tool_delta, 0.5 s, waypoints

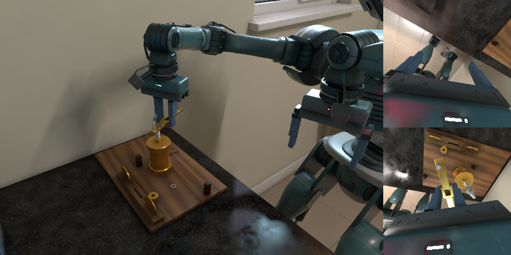R -69 354 613, -1 100 0, -89 -1 46, 26. L 266 338 451, 0 100 0, -79 0 61, 110. Base. Camera 586, 0 52 85, 100 1 0

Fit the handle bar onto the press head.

R461560479500499482475 L500500500500500500500 B500500500
